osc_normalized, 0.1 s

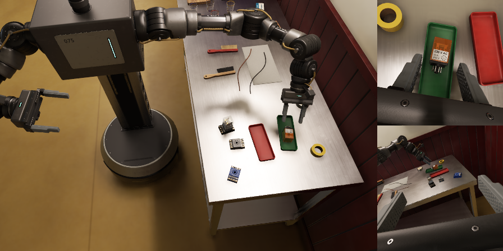R 436 -65 1191, 15 98 -15, 98 -16 -7, 110. L 414 751 936, 55 -14 -82, -25 -97 0, 54. Camera 953 301 1866, -52 3 -85, 12 99 -4

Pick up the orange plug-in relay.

[0.000, 0.000, 0.000, 0.000, 0.000, 0.000, -1.00, 0.030, -0.007, -0.073, -0.005, -0.003, 0.000, 0.02]
